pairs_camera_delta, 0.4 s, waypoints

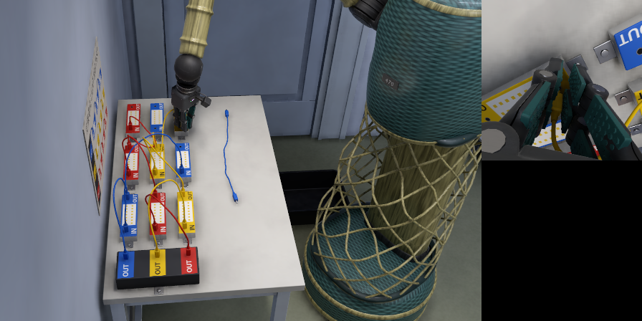R -190 -125 1841, -14 67 73, -63 50 -59, 11. Camera 1219, 4 -73 -68

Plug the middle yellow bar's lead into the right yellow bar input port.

position x=+0 y=+5 z=+5 rotation rx=+0.0 ry=+0.0 rz=+0.0 grip=-11
